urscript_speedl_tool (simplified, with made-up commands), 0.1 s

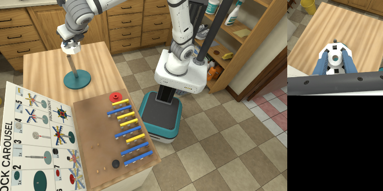R -299 421 607, -49 79 37, 61 0 79, 31. Base. Camera 1605, 7 80 60, 100 -9 0

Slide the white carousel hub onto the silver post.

speedl(in_tool([0.114, -0.001, 0.084, 0.00, 0.00, 0.00]), a=5)
rq_move(255)
set_base([0.000, 0.000, 0.00])
